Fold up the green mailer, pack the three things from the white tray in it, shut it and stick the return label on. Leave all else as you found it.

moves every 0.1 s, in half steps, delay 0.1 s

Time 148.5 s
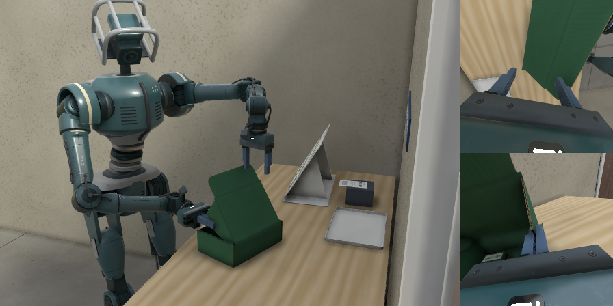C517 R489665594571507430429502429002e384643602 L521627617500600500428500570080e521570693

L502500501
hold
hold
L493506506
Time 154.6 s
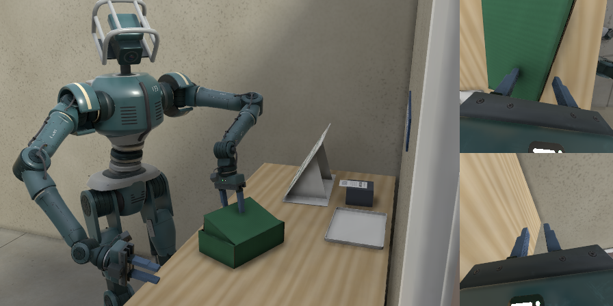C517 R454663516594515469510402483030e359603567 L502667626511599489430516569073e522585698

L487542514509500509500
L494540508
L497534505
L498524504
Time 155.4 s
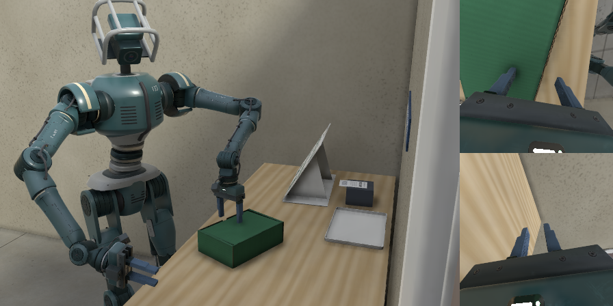C517 R453664516594516469511402484030e359603567 L499676629503600497429505570080e521590695

hold
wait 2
L499478502
L500452500501500503460
L498434495499500502460
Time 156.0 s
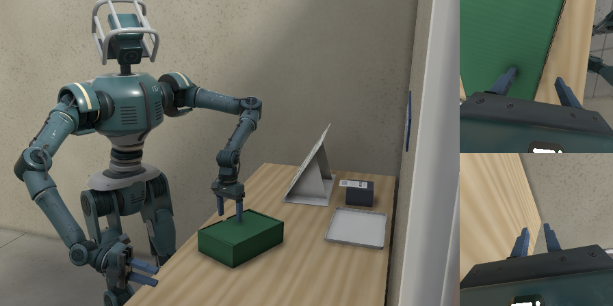C517 R453664516594516469511402484030e359604567 L499673629503600497429504570080e521589696

L496432489499500502460
L490428469500500504460
L485422447499500506460
L480418434497500507460e486466458
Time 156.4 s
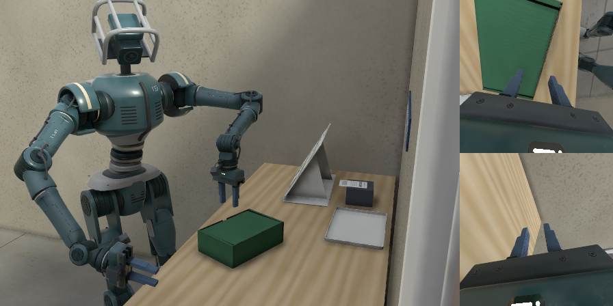C517 R453664516594516469511402484030e359604567 L498658625501600497429503570047e522583696

L479422435496500509460e484468458
L483430441497500507467e483474461
L485442451497500507500e483476466
L491466472e490484480
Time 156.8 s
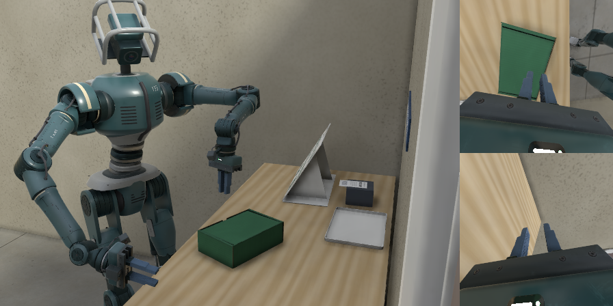C517 R453664516594516469511402484030e359603567 L494643612495600494429500570011e519577687

L496488489e496494494
Le500500500
hold
hold
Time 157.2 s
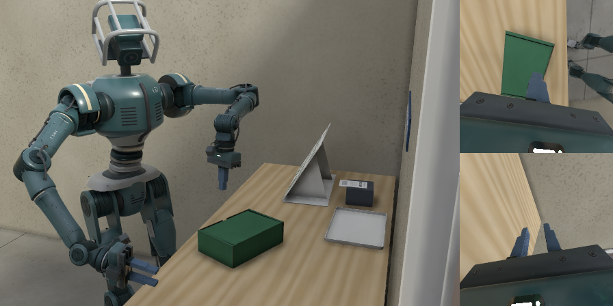C517 R453664516594516469511402484030e358604567 L493640609494600494429500570000e517575685

hold
R500480500
R500460500
R500450500
R500458500
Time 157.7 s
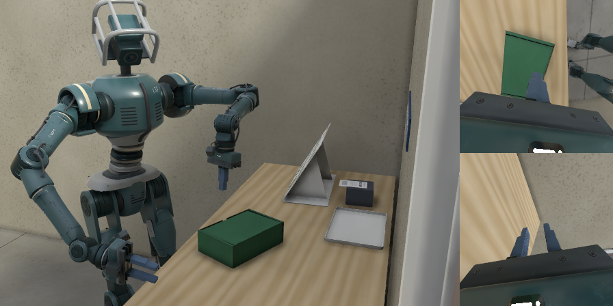C517 R453660516594515469511402484030e356601566 L493640609494600494429500570000e517575685

R500474500
hold
R500500500
hold
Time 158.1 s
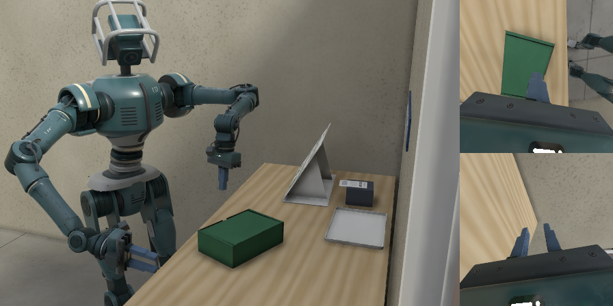C517 R453654516594516469511402484030e353598566 L493640609494600494429500570000e517575685

R500500500
B500502503
B501505508
B502509513
B503513519
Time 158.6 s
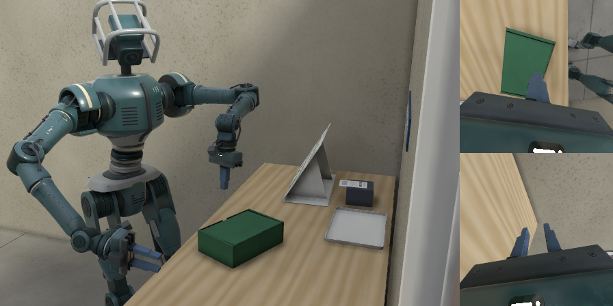C517 R457654517594515471511402484030e355598566 L495640611494600493428500569000e518575686

B504517524
B505521530
L502500501 B505524534
B505527539
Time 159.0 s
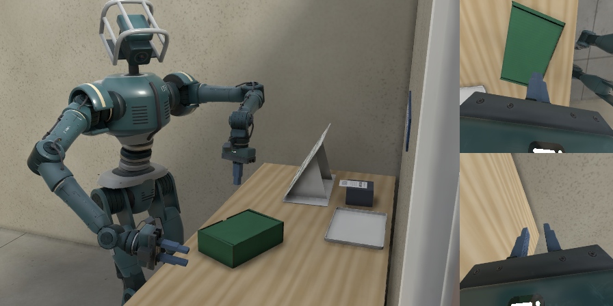C517 R476654526596515478512402485030e369598567 L508640623495600493423500564000e524575698

B505530543
B506532547
B507534550
B507536552
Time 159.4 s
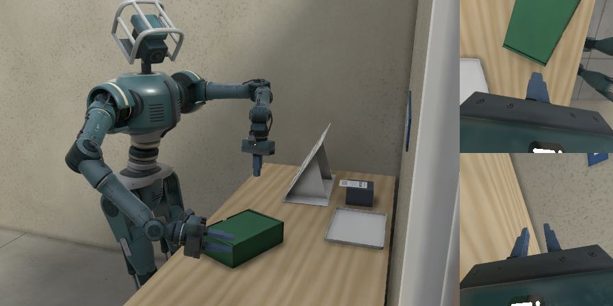C517 R507654545598516490514402487030e395598572 L526640645495600492415500553000e532575721

B507538555
B507539557
B507540558
B507541558
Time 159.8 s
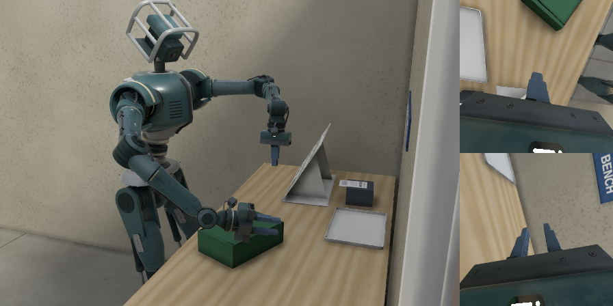C517 R542654574599516506516402489030e426598582 L544640676497600492408500539000e538575750

B507541559
B508541559
B508540557
B507538555
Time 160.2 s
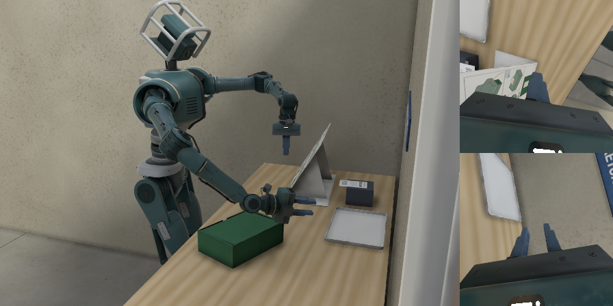C517 R574654610596516523518402492030e458598598 L559640711498600491403500522000e539575784

B506537554
B506535552
B506533548
B506531544
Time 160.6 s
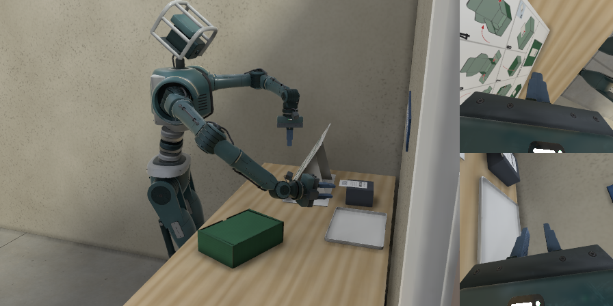C517 R596654648591516538519402495030e485598618 L566640745500600491400500507000e536575814

B506528540
B505525536
B505521532
B504518527
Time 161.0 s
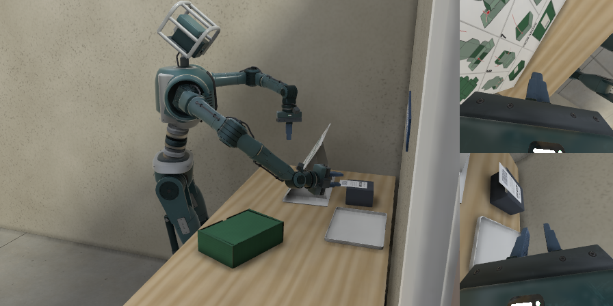C517 R609654677587516548519402497030e503598636 L568640770501600491400500496000e530575837

B503514521
B502511515
B502507510
hold
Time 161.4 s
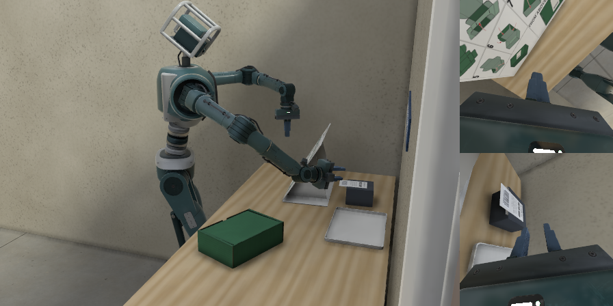C517 R614654692584516553519402498030e511598647 L568640783501600491401500490000e525575849

hold
hold
hold
hold
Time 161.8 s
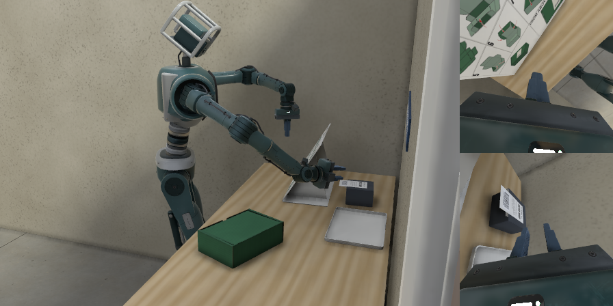C517 R615654693583516553519402498030e512598648 L568640783501600491401500490000e525575850

R498530510
R495560520
R496578533
R500574538500502500500
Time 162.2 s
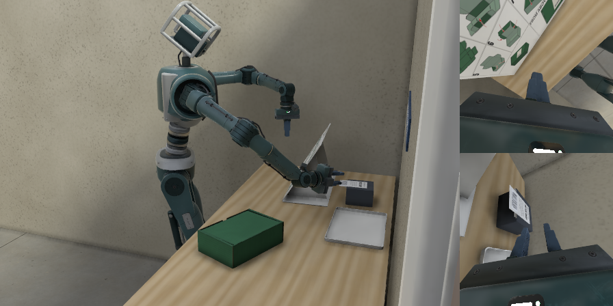C517 R614662696583516553519402498030e514602650 L568640784501600491401500490000e525575850

R506562549
R512544554
R518522552
R517510543
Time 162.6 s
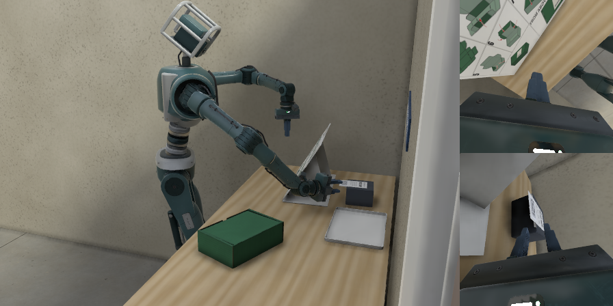C517 R616673706584516552520402498030e518612660 L568640784501600491401500490000e525575850

R519500540
R518500537
R511498525
R503500508
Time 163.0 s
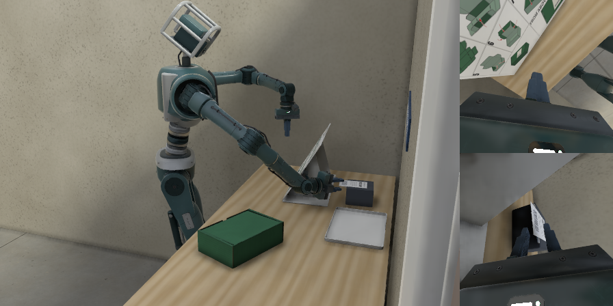C517 R619674714584516552520402498030e521614666 L568640784501600491401500490000e525575850

R500500500
hold
hold
R500500500500500500470
hold
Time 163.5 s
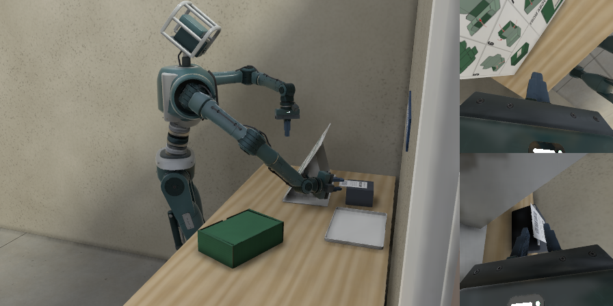C517 R620674714584516552520402498030e521615667 L568640784501600491401500490000e525575850

hold
hold
hold
hold
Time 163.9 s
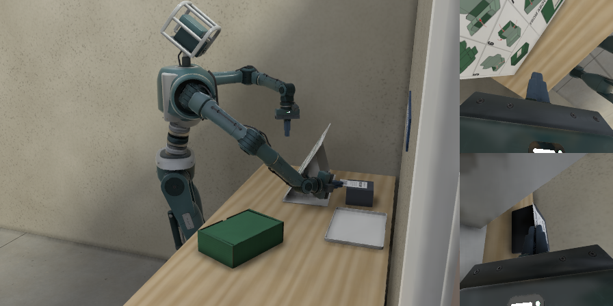C517 R620673714584515552519402498000e521614667 L568640784501600491401500490000e525575850

hold
hold
R499490497
R499474493
R502460486
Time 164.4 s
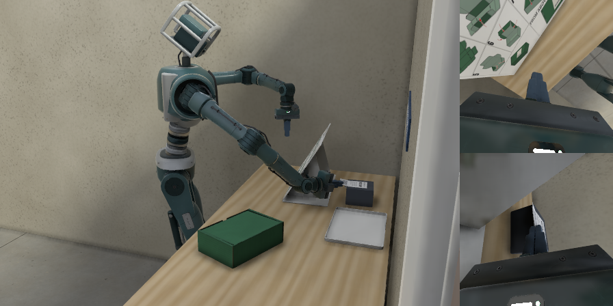C517 R620673714584515552519402498000e521614666 L568640784501600491401500490000e525575850

R502458477
R506456468
R506456459
R502454453
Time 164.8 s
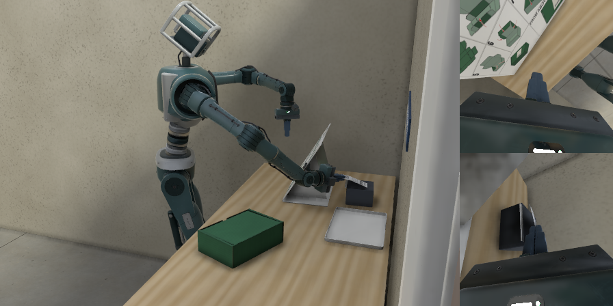C517 R620664710584516552520402498000e520608660 L568640784501600491401500490000e525575850

R497454450
R493454448
R492460455
R495476473
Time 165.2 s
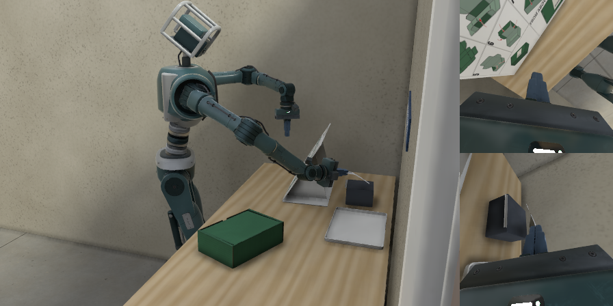C517 R620655700584516552520402498000e517601653 L568640784501600491401500490000e525575850

R497492492
hold
hold
hold
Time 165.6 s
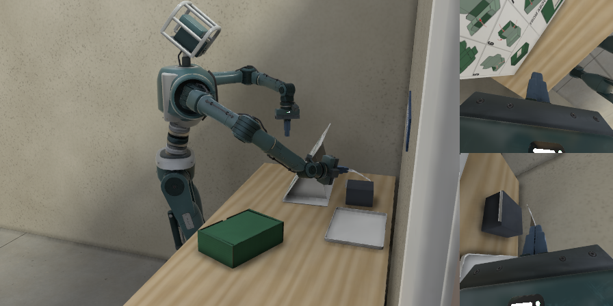C517 R619651696584516552520402498000e515598650 L568640784501600491401500490000e525575850

B500499498
B500496494
B499491488
B499487481
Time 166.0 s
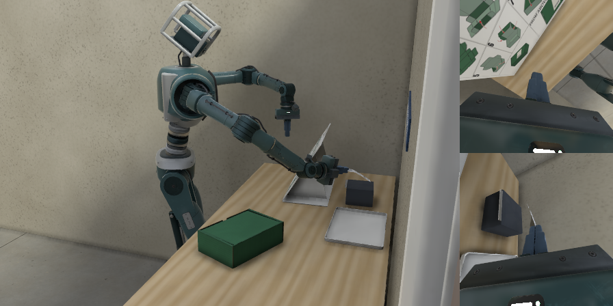C517 R619651695584516552520402498000e514598649 L568640782501600491400500490000e525575849

B498483474
B498479467
B498475462
B497471457
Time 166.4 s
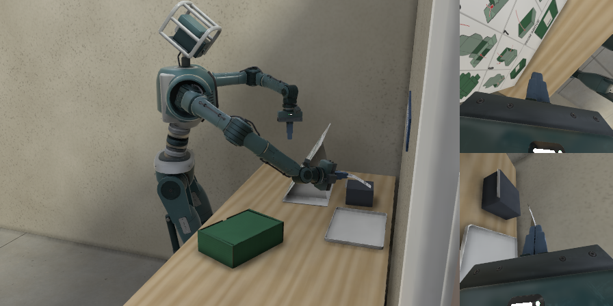C517 R614651676588516546519402497000e506598638 L569640767500600491400500497000e531575836

B497468453
B496466449
B496465446
B496463443
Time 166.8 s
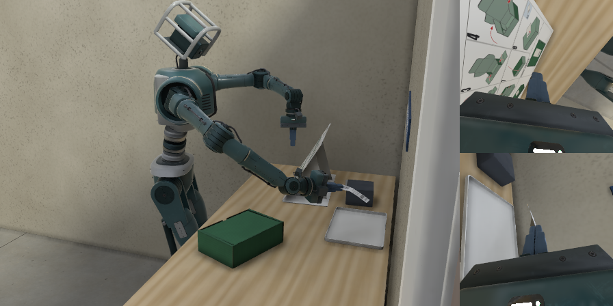C517 R600651641593516533519402494000e489598618 L568640737499600491401500511000e540575811

B496462441
B495461441
B495461441
B495461442
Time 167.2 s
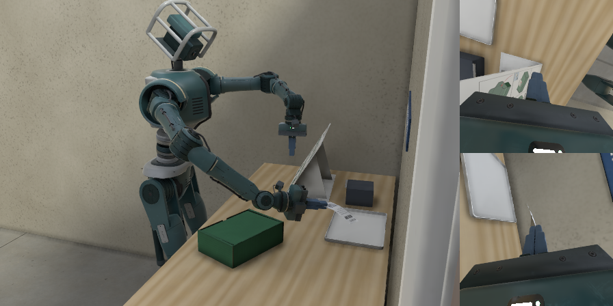C517 R577652600597516517518402491000e463598597 L562640700498600492404500528000e546575778

R500500500 B496462443
B496464446
B496467448
B496469452
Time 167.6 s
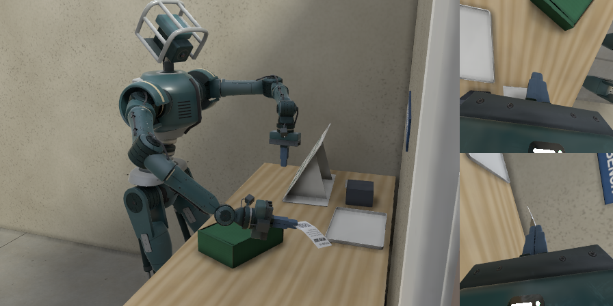C517 R547652565599516501516402488000e434598580 L549640666496600492410500543000e547575745

B497472457
B498475462
B498478467
B499482473
